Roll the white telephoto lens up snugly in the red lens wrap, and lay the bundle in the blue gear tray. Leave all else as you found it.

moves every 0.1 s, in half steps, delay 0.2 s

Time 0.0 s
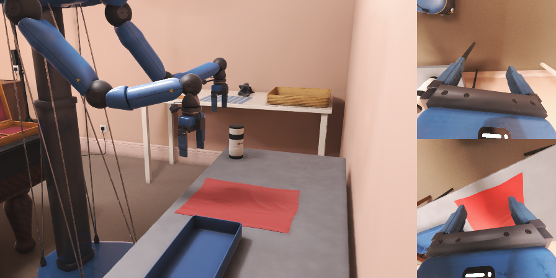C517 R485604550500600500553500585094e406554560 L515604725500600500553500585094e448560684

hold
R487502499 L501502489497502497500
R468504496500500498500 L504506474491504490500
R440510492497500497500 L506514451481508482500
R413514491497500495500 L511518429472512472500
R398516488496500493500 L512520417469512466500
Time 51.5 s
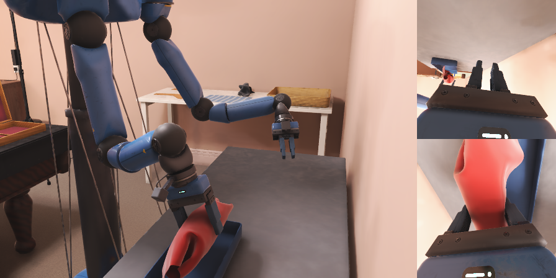C517 R496615434532594488412534533070e430586501 L571611556501570429599490491022e494580617

R485546506502498510500
R479536507504500517500
R480528509507500521500
R480522509507500519500
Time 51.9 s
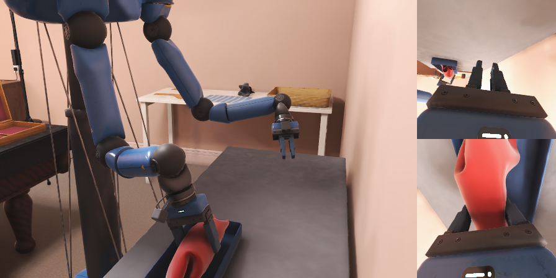C517 R493629435528596490410529531070e429587503 L571611556501571429599490491022e494580617

R481516507506500515500
R483512506505500511500
R485512506503500512500
R485510506503500512500
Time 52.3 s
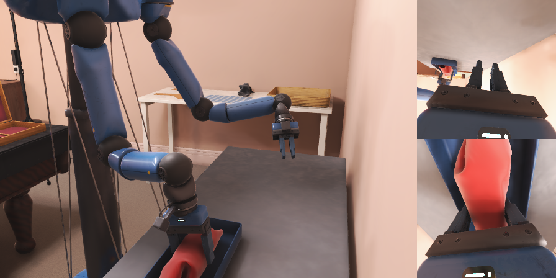C517 R489634437515599495407516532070e431586501 L571611556501571429599490491022e494580617

R491504504
hold
hold
hold
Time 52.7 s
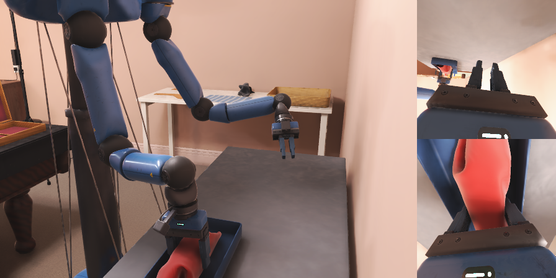C517 R487636437509600497406510533070e432586501 L571611556501570429599490491022e494580617

R500496500
hold
hold
hold
hold
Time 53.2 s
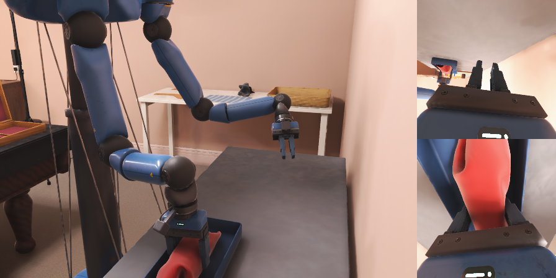C517 R487636438509600497406509533070e432586501 L571611556501570429599490491022e494580617

hold
hold
hold
R498496500500500500516
R498498500
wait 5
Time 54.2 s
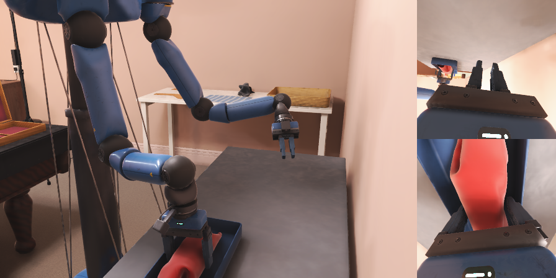C517 R487636437509600497406510533087e432586501 L571611556501570429599490491022e494580617

R500490502500500498500
R500474502499500496500
R498456500498500492500
R496442501496500491500
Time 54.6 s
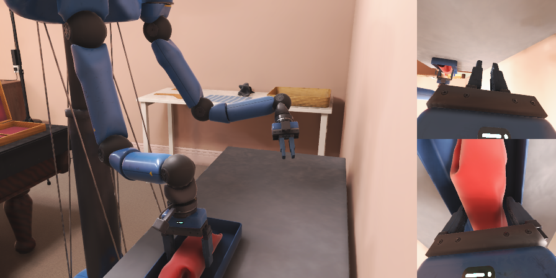C517 R487634438510599497406510533086e431586501 L571611556501570429599490491022e494580617

R490436502495500487500
R483436504496500483500
R469438510495500479500
R456442515491500471500
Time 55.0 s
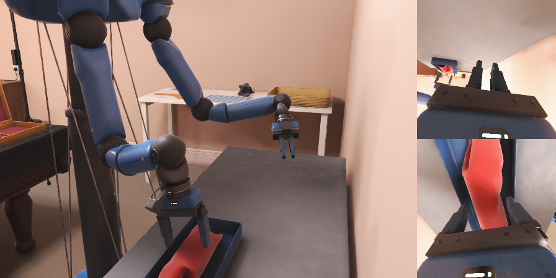C517 R485620438520598493408522532086e428587503 L571611556501570429599490491022e494580617

R456452515491500471500
R464464513493500479500
R479478507495500489500
R492492502
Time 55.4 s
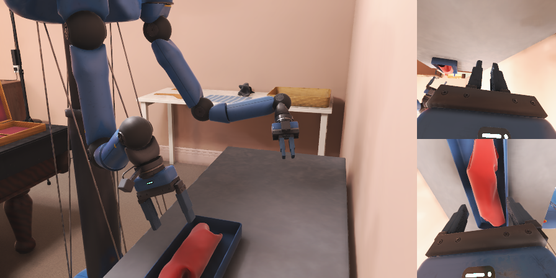C517 R477610441537592487413539530086e420590510 L571611556501570429599490491022e494580617

R500500500
hold
hold
hold
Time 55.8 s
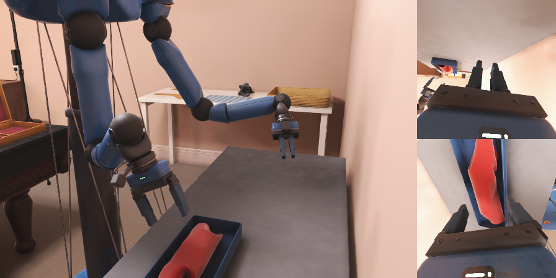C517 R476608442540591486414542530086e418591513 L571611556501570429599490491022e494580617

hold
hold
hold
hold
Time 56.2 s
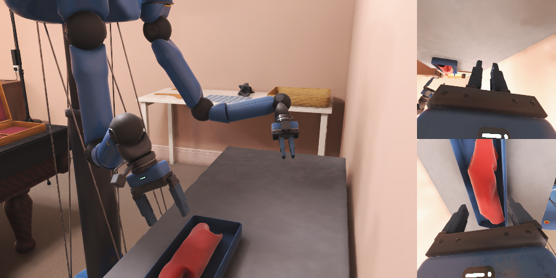C517 R476608442540591486414542530086e418591513 L571611556501570429599490491022e494580617

hold
hold
hold
hold
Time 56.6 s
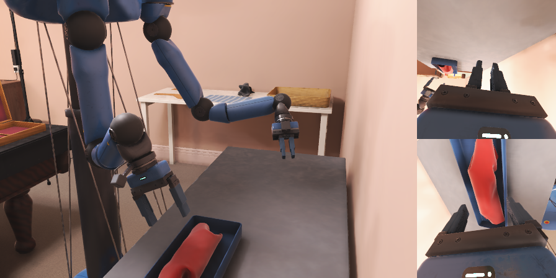C517 R476608442540591486414542530086e418591513 L571611556501570429599490491022e494580617

hold
hold
hold
hold
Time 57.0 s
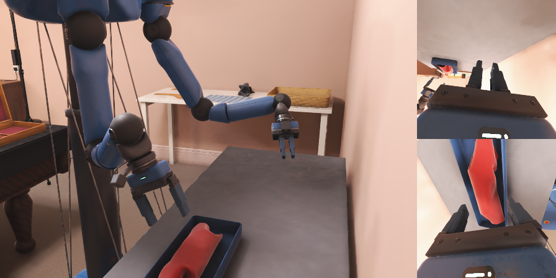C517 R476608442540591486414542530086e418591513 L571611556501570429599490491022e494580617

done
